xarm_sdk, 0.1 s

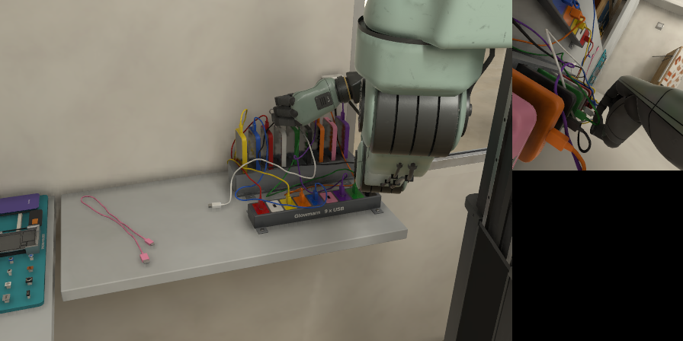R 207 -696 1047, 74 -62 -28, 61 78 -12, 0, tips 23 49 130, 25 62 131, 9 54 75, -14 51 67. Camera 285 672 1612, -2 -88 -47, -100 2 -1
arm.set_servo_cartesian([206.6, -695.7, 1046.8, -156.8, 72.5, 164.2])
arm.set_gripper_position(0)
arm.move_thumb(22.8, 48.6, 129.8)
arm.move_index(25.2, 61.7, 131.2)
arm.move_middle(8.6, 54.5, 75.4)
arm.move_ring(-13.7, 51.4, 67.3)

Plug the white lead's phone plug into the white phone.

arm.set_servo_cartesian([206.6, -696.0, 1042.6, -157.1, 72.4, 163.9])
arm.move_thumb(27.8, 79.1, 105.9)
arm.move_index(32.4, 33.6, 107.1)
arm.move_middle(8.6, 54.5, 74.8)
arm.move_ring(-13.7, 51.4, 67.4)
